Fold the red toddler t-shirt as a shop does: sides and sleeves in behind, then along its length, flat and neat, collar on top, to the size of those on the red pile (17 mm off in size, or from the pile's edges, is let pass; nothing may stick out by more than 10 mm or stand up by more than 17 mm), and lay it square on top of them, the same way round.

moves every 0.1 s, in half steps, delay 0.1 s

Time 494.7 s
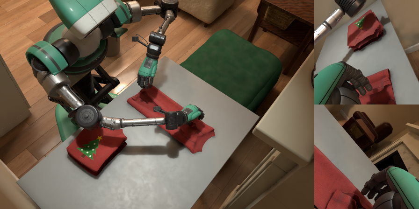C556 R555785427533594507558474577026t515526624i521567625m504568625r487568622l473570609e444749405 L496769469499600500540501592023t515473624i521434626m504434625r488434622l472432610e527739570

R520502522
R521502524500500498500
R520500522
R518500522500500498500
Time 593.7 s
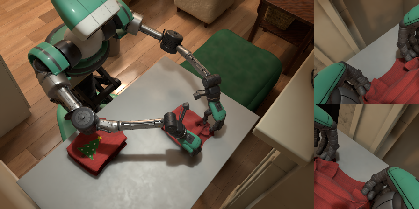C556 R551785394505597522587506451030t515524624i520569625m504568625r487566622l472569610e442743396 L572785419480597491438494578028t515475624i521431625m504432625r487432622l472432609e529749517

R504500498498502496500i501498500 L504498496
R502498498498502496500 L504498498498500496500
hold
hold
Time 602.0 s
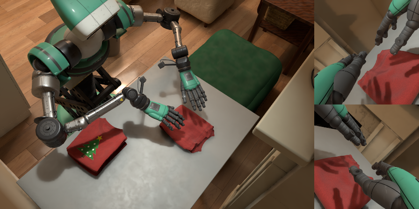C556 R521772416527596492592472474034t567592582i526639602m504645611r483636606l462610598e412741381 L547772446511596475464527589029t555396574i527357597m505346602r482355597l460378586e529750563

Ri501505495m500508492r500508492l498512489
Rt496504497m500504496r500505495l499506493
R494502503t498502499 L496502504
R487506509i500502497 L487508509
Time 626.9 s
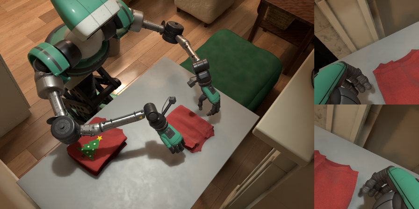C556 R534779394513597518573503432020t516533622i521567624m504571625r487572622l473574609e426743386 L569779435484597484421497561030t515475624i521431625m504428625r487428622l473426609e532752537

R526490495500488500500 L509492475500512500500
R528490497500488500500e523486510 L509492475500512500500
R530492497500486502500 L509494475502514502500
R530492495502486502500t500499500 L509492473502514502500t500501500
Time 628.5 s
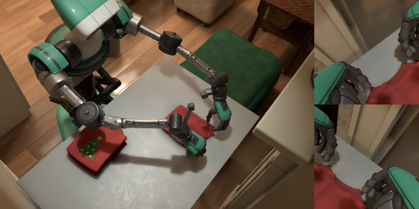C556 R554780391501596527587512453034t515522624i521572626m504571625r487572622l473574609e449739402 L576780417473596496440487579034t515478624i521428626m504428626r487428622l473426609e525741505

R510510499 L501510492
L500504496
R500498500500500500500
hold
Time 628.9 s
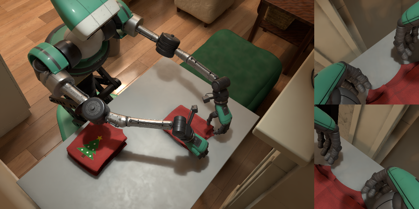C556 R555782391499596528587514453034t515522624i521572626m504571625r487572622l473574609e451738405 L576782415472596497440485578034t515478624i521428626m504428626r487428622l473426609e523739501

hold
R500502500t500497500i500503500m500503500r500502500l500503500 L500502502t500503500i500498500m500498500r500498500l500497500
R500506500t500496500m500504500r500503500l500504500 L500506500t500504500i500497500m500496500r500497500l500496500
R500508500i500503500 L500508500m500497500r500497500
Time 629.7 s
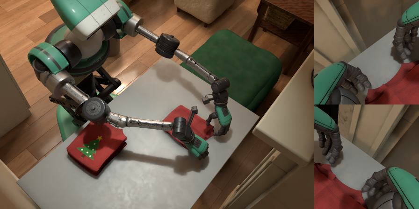C556 R556784391499596528587514453041t515519624i521575626m504575625r487575622l473578609e452739406 L577784415472596497440485578041t515481624i521425626m504425626r487424622l472422609e523740501

R502510500 L500510498
R502510500 L500510498500502498500
R500510500500502500500 L500508498
R500508500 L500508502
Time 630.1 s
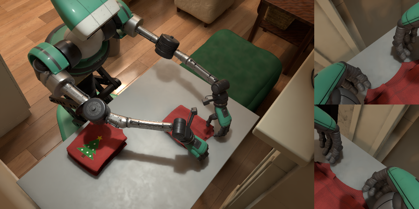C556 R556786390500596527587513453042t515519624i521575626m504575625r487575622l473578609e452740406 L577786414473596497440486579041t515481624i521425626m504425626r487424622l472422609e523741500

R500506500 L500506500
R500504500 L500504500
hold
hold
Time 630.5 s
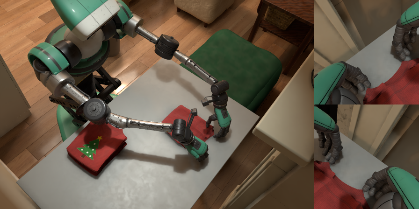C556 R556788390500596527587513452042t515518624i521575626m504575625r487575622l473578609e452741406 L577788414473596497440486579041t515481624i521425626m504425626r487424622l472422609e522741500

hold
R500500502 L500500502
R500502502 L500504500
R500504502 L500506500
R502506502 L500506500
R502506502
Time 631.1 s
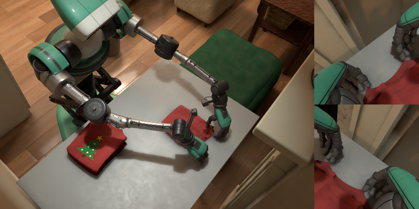C556 R556788391500596527587513452042t515518624i521575626m504575625r487575622l473578609e452741407 L577788414473596496440486579041t515482624i521425626m504425625r487425621l472422609e522742500

R502506504
Rr500501500 L498508500r500499500
Lr500498500
Lm500499500
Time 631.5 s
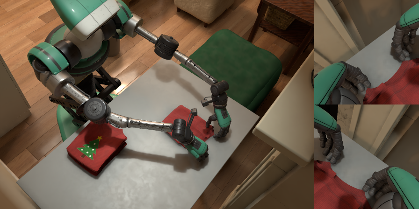C556 R557788391500596527587513452042t515518624i521575626m504575625r487575621l473578609e452741407 L577788414473596496440487579041t515482624i521425626m504425625r487425621l472422609e522742500

R500506500r500502500 Lr500498501
Rt500501501
R500506502
hold
Rr500502501 Lr500497501
hold
Rr501502501
Rr501503501 Lm500499501
R500506500500500500500t501500499 L500506502498500500500
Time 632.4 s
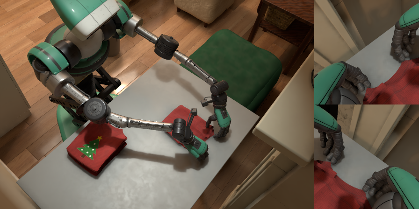C556 R557789391500596526587513452041t515519625i521575626m504575625r488575621l473578609e452741407 L577788414474596496440487579041t515482624i521425626m504425625r488425621l472422609e522742500

R500508500498500498500m500500501r500503501 L500508502496500498500t500499501
R500508502498500496500 L500508502496500496500r500497501
R498508502497500494500 L498508502496500496500
R498508500498500496500r499503501 L498508500496500496500m499498500r500497501
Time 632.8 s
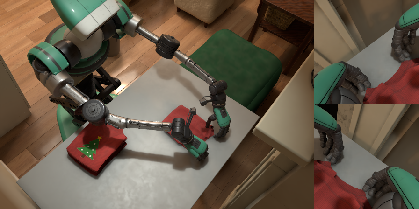C556 R556789391503597524587509452041t515519624i521575626m504575626r488576622l473578609e450743404 L577788414477597493440491579041t515481625i521425626m504425626r488424622l472422609e525746505

L500508500
Rm500501500
Lt500500499
hold
Rt500499500 Lr499498501
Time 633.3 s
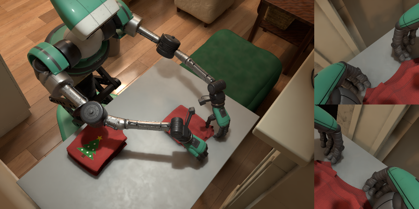C556 R556789391504597523587508452042t515519624i521575626m504575626r488576622l473578609e449743404 L577788414478597492440493580042t515481624i521425626m503424625r488424622l472422609e525747506

Rr499502500 Lm501500500
Lr499498500
Lm500501500
Lm500501500
R500508498
R500508500t500504501i500494500m500495500r500496500l500495500 L500506502t500495500i500506500m500505500r500504500l500505500
R496508500r500495500 L498506504r500505500
R494508503t500505500i500494500m500495500l500495500 L497506506i500507500m500505500l500505500
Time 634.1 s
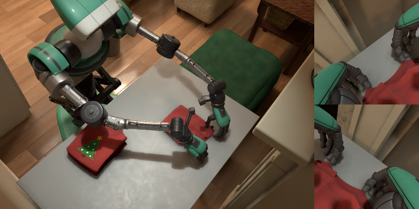C556 R556789392504597523587508452036t515520625i521571626m504572625r487574621l473574609e449743403 L577789415478597492440493580035t515479624i521430626m504428625r488426622l472426609e525747507

R492506503t500506500i500494500m500495500r500495500l500495500 L497506506t500496500i500507500m500505500r500505500l500505500
R492506503t500506500i500494500m500495500r500495500l500495500 L497506506t500496500i500507500m500505500r500505500l500505500
R492506503t500505500i500494500m500495500r500495500l500495500 L497506506t500496500i500507499m500505500r500505500l500505500
R494506503t500505500i500494500m500495500r500495500l500495500 L497506506t499496500i500507499m500505500r500505500l500505500
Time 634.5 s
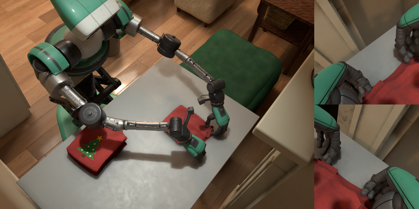C556 R555789392504597523587508452023t515527625i521563626m504565625r487567621l472567609e447744402 L576789416477597492440492580022t516474624i521439625m504434625r488433622l472433609e526748509

R494506505t500506500i500494500m500495500r500495500l500495500 L494506505t499496500i500506500m500505500r500505500l500505500
R494506505i500493500m500495500r500495500l500495500 L494506505t499496500m500505500r500505500l500505500
R494506505t500505500i500493500m500495500r500495500l500495500 L497506506t499497500i500505500m500505500r500505500l500505500
R494506503t500506500i500493500m500494500r500495500l500495500 L497506506t500497501i500506500m500506500r500505500l500505500
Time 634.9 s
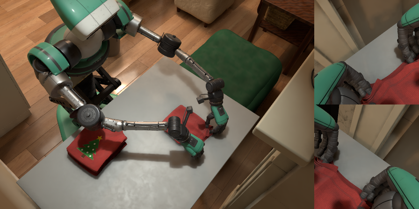C556 R554789393504597523587508452011t515532625i521556626m504560626r487561622l472561609e446744401 L575789417477597492440492580012t516469624i521445626m504440626r488440622l472439609e527749511

R494506503500500500500t500506500i500492499m500494500r500495500l500495500 L497506506t499497500i500507499m500506499r500505500l500505500
R494508503t500507500i500492498m500493500r500495500l500495500 L497508506t499496500i500507498m500506499r500505500l501505500
R494508505t500508499i500493498m500493499r500495500l500495500 L496508504t499494499i500506498m500506499r500505500l501505500
R494508503t500503499m500492498r500495500l500495500 L496508504t499494500m500506500r500505500l500505500
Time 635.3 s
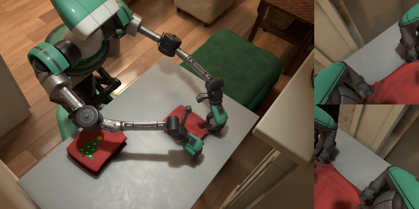C556 R553789394504597524587508452004t515535626i521551626m504556627r487555622l472555609e445745399 L574789418477597492440493580006t516467625i521449626m504444626r487445622l473445609e527750513

Rt500507498i500496499m500496498r500494500l500493500 L498508504t499499500m500507499r500505500l500505500
Rt501520493i499489496m501493496r500493500 Li500501500m500508499r500505500l500505500
R498508500t502533486i498483493m501491495l501497500 Lt500484495i499508497m501506497r500505500
Rt504541479i497478489m501488493 Lt502470488i498515493m501509494
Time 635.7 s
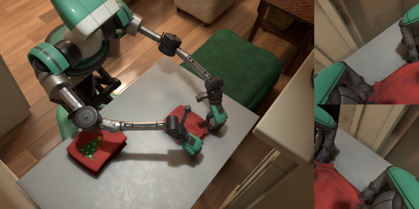C556 R552789394504597524587508452000t516536625i521551626m504553626r487548622l472549609e444745399 L574789418477597492440493580004t516467625i521449626m504448627r487451622l472451609e527750513

Rm501489494 Lt504460481i497521490m501511493
hold
hold
Rm501490495 Li497523489m502512494
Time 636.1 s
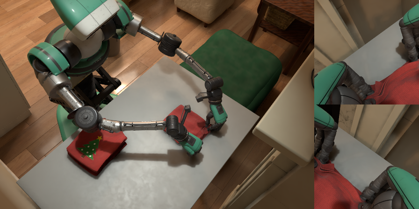C556 R552789394504597523587508452000t516538625i521552626m503552625r487547622l473549609e444745399 L574789418477597492440492580000t516463624i521449626m503447626r487453622l472451609e527750514

Lt504463481m502513494
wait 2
Lt504463481
hold
Li497524488
Lm504513493
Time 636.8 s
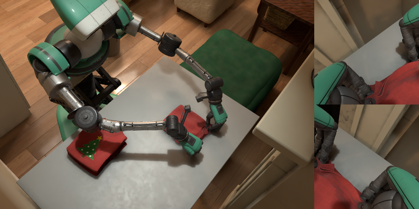C556 R552789394504597524587508452000t516538625i521552626m503551625r487547622l473549609e444745399 L574789418477597492440492580000t516462624i521448626m501447627r487453622l472451609e527750514

hold
hold
Lm499515492
hold
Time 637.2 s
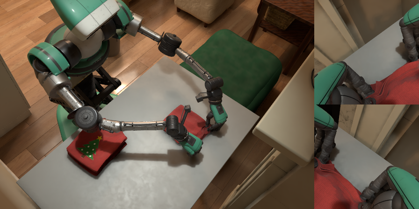C556 R552789394504597524587508452000t516538625i521552626m503551625r487547622l473549609e444745399 L574789418477597492440492580000t517462624i522448626m508446627r487453622l472451609e527750514

hold
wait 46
R500502500 L498502500502498500500
R498498500 L498496500
R498492500498502498500 L498490500500498498500
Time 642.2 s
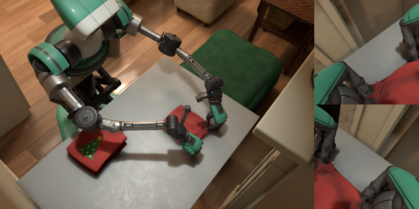C556 R552788394504597524587508452000t516538625i521552626m503551625r487547622l473549609e444745399 L574788418477597493439492579000t518462624i522448626m509446627r487453622l472451609e528750514

R498486500 L498486502500498498500
R496482502498502498500 L496482502498498498500
R496480502 L496480504498498498500
R494480503498502498500t504537480 L496480504498498496500
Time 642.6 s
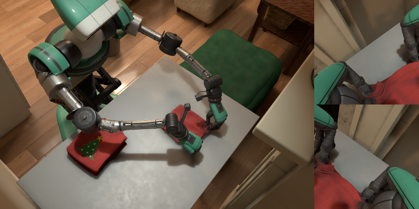C556 R552785394505597522587506451000t516539625i521553626m503550624r487547622l473549609e443744397 L573785419479597491438494578000t517462624i522448626m509446627r487453622l472451609e528750516

R494478503498500496500 L496478504
R494480505498500496500 L494478503498500498500
R494480505 L494480505498500498500
R494482505498502498500 L495484507498500498500
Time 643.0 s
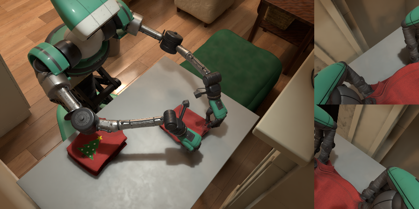C556 R551781395508598521587504450000t516539625i521553626m503550624r487547622l473549609e441743396 L573781419481598490437496578000t517462624i522448626m509446627r487453622l472451609e529750518

R494482505 L496484504498500498500
R494486503498500498500 L496484504498498498500
R494486503 L496486504
L496492504500500498500
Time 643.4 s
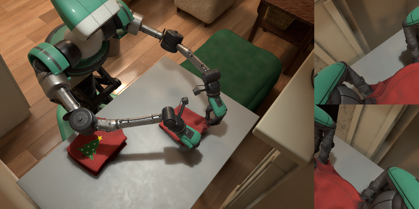C556 R550778396509598519587502450000t516539625i521553626m503550624r487547622l473549609e440742395 L572778420482598488437498577000t517462624i522448626m509446627r487453622l472451609e530750520

hold
hold
hold
hold
R496488504498500498500 L496488502
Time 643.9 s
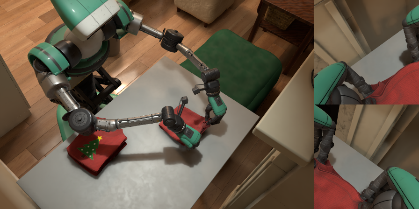C556 R550778396509598519587502450000t516539625i521553626m503550624r487547622l473549609e440742395 L572778421483598488437498578000t517462624i522448626m509446627r487453622l472451609e530750520

R493476507 L492476505498500498500
R489468507498502496500 L491466509496498496500
R489468509 L489468509
R489468509498502496500 L489468511498500498500
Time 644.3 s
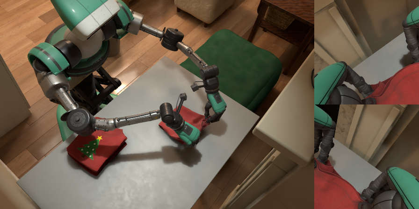C556 R548772398511598518586499449000t516539625i521553626m503550624r487547622l473549609e438741393 L570772422484598486436501577000t517462624i522448626m509446627r487453622l472451609e531749523

R487468509 L489466509498500498500
R485466512498500498500 L489466511496500496500
R485464514498500496500e487482489 L487464513
R483462514 L484464516498500498500
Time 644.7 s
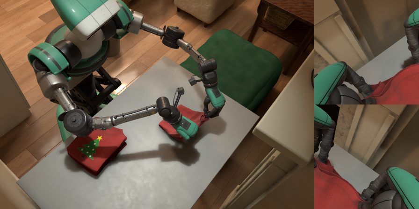C556 R546766399513598516586496449000t516539625i521553626m503550624r487547622l473549609e436738391 L568766424486598484436503577000t517462624i522448626m509446627r487453622l472451609e532748526

R481464514498502496500 L482462516498498498500
R480464516 L480462516498498496500
R478462518496500498500 L478460518498500496500e507488523
R476458521496500498500 L478460520498500496500e507486525
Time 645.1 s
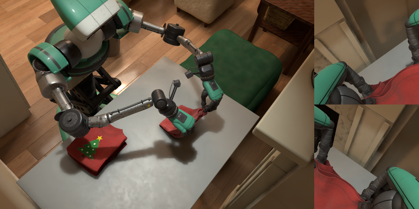C556 R541757403516598513585493448000t516539625i521553626m503549624r487547622l473549609e433736389 L563757428489598482436507576000t517462624i522448626m509446627r487453622l472451609e533746530

R476462521498500496500 L478462520498500498500
R485474512 L485474514498500498500
R494490505500500500500
hold
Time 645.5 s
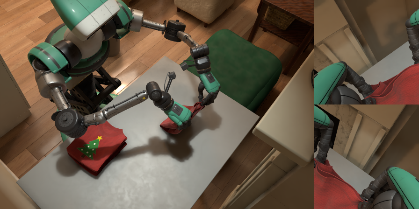C556 R539753405517598513585492448000t516539625i521553626m503549624r487547622l473549609e431734388 L561753430490598481436508576000t517462624i522448626m509446627r487453622l472451609e533745533

hold
hold
hold
hold
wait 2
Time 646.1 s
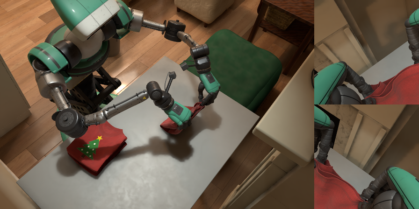C556 R539753405517598513585492448000t516539625i521553626m503549624r487547622l473549609e432734388 L561753430490598481436508576000t517462624i522448626m509446627r487453622l472451609e533745533

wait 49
R498498500 L498498500
R492492505498500498500 L492490505
R487484509 L487482509498498498500
R483478514498502498500 L485478514
R484476516 L483476514498500498500
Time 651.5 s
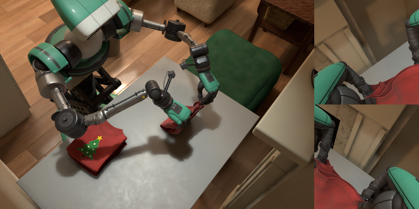C556 R538751406518598512585491448000t516539625i521553626m503549624r487547622l473549609e431733388 L560751431491598480435509576000t517462624i522448626m509446627r487453622l472451609e534744534

R483474514498500498500 L483474514498500498500
R483472514498500498500 L483472514
R483470514498500498500 L481470514498500498500
R483466514498500498500 L481466514498500496500
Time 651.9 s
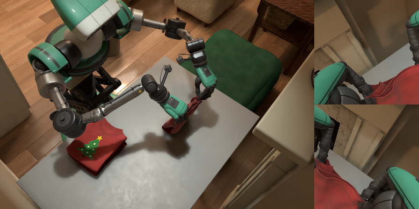C556 R534746409519598510584489448000t516539624i521553626m503549624r487547622l473549609e429731387 L556746434492597479435511575000t517462624i522448626m509446627r487453622l472451609e534743536

R485466512498500496500 L485464514
R487464511e496480498 L487462511498498498500
R489462511498500498500 L489462509
R489460511 L489462509500500498500
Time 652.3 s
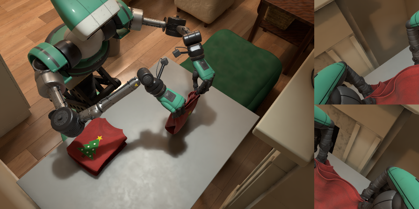C556 R532738412521597509584486448000t516539624i521553626m503549624r487547622l473549609e429728387 L553738436494597477435513575000t517462624i522448626m509446627r487453622l472451609e534741537

R491462509498500498500 L491462507500500498500
R491462507 L491462507498500498500
R493464507 L493462507498500498500
R494464505500502498500 L493464507
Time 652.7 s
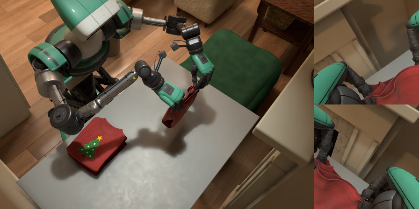C556 R530730413522597508584485448000t516539624i521553626m503549624r487547622l473549609e429725387 L552730437495597476435515574000t517462624i522448626m509446627r487453622l472451609e535738536

R494468503498502498500 L494468505500500498500
R496468502 L496468502498500498500
R496470502 L498470502
R498474502500500498500 L498474502
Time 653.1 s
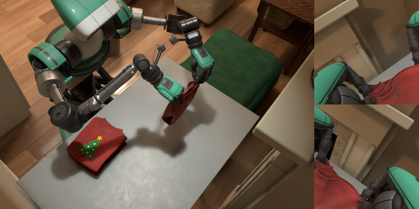C556 R529725414523597507583484447000t516539624i521553626m503549624r487547622l473549609e430722388 L551725438496597476435516574000t517462624i522448626m509446627r487453622l472451609e535735535

R498482502 L500484502
L500492500
hold
R500500500
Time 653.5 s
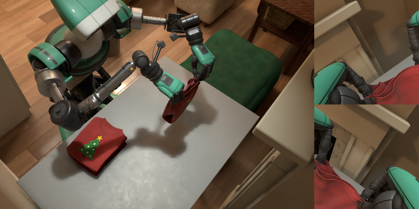C556 R529722414524597507583483447000t516539624i521553626m503549624r487547622l473549609e430721388 L551722438496597476435516574000t517462624i522448626m509446627r487453622l472451609e535734534

hold
hold
hold
hold
